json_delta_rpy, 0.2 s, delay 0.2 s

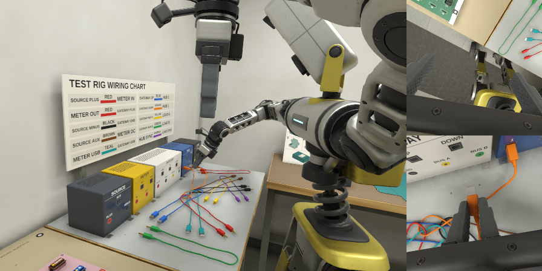R 409 -397 101, 48 -15 -86, -30 -95 0, 14. L 343 242 423, 0 0 -100, 0 -100 0, 110. Base. Camera 329 635 453, 5 -98 -20, -100 -7 6

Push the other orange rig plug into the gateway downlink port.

{"right": {"position": {"x": 16.5, "y": -4.9, "z": -1.3}, "rotation": {"roll": 0.0, "pitch": 0.1, "yaw": 0.2}, "grip": 0.00}}
